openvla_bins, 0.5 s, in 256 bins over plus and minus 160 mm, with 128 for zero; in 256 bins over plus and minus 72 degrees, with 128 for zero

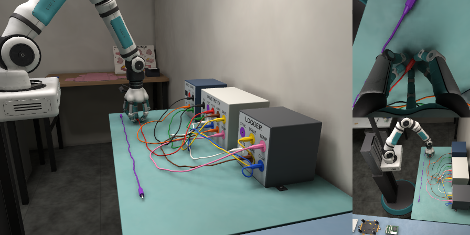R -178 4 1285, -1 92 39, 100 3 -3, 31, tips 0 -23 146, 22 -8 146, 14 20 146, -14 19 146, -23 -7 146. Base. Camera 393, -1 -96 -29

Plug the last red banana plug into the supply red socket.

127 127 132 128 128 128 31 128 134 128 123 130 128 125 123 128 129 126 128 131 128 128 128 128 128
